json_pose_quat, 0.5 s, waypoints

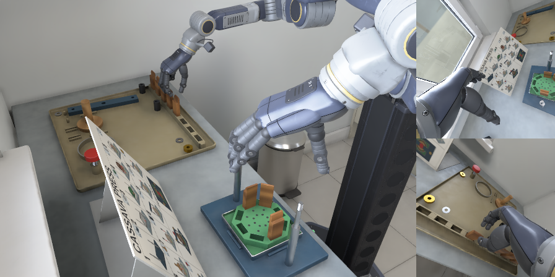R 461 -366 118, 0 0 -100, 98 21 0, 25, tips 15 27 125, 24 67 125, 6 67 125, -10 40 66, -21 40 59. L 446 372 392, 0 0 -100, -88 48 0, 96, tips 15 12 123, 21 -106 124, 4 -106 125, -13 -107 122, -28 -104 102. Base. Camera 651 735 725, -22 -78 -59, -96 27 -1
{"right": {"position": [0.461, -0.366, 0.118], "rotation": [0.000, 0.629, 0.777, 0.002], "gripper": 0.025, "thumb": [0.015, 0.027, 0.125], "index": [0.024, 0.067, 0.125], "middle": [0.006, 0.067, 0.125], "ring": [-0.010, 0.040, 0.066], "little": [-0.021, 0.040, 0.059]}, "left": {"position": [0.446, 0.372, 0.392], "rotation": [0.001, 0.510, -0.860, -0.002], "gripper": 0.096, "thumb": [0.015, 0.012, 0.123], "index": [0.021, -0.106, 0.124], "middle": [0.004, -0.106, 0.125], "ring": [-0.013, -0.107, 0.122], "little": [-0.028, -0.104, 0.102]}, "base": [0.000, 0.000, 0.000]}

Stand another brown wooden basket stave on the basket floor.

{"right": {"position": [0.461, -0.364, 0.087], "rotation": [-0.001, 0.629, 0.778, 0.001], "gripper": 0.019, "thumb": [0.015, 0.032, 0.125], "index": [0.024, 0.064, 0.125], "middle": [0.006, 0.063, 0.125]}}
